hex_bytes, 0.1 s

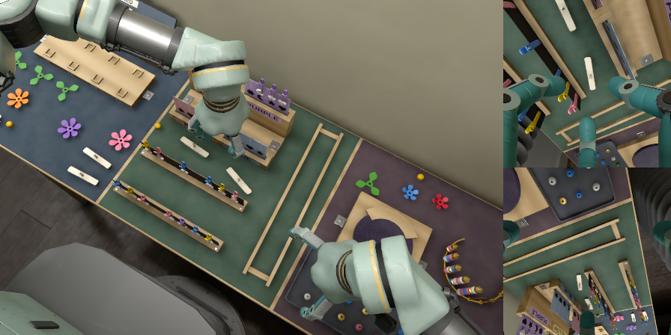R 140 698 82, -11 98 14, -99 -9 -14, 135, tips 0 -76 146, 65 37 147, -65 38 146. L -33 720 340, -1 100 1, 49 -1 87, 47, tips 0 31 147, 27 -16 146, -28 -15 146. Base. Camera 897, 3 93 36, 100 -3 0

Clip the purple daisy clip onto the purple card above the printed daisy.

8008008008008008000C28008008008008008008008008008056EB844800800800AA8800800800800800800800800800800800800
